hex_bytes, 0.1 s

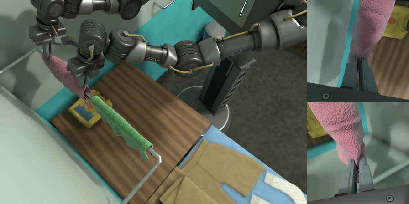R -416 614 535, -38 91 -16, -63 -38 -68, 6. L -263 613 398, -41 90 -13, 62 38 68, 6. Base. Camera 1882, -2 89 46, 100 2 0

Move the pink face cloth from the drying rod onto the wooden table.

7FD7FD7DD800800800F257F37FC7E47E68007F9F30800800800
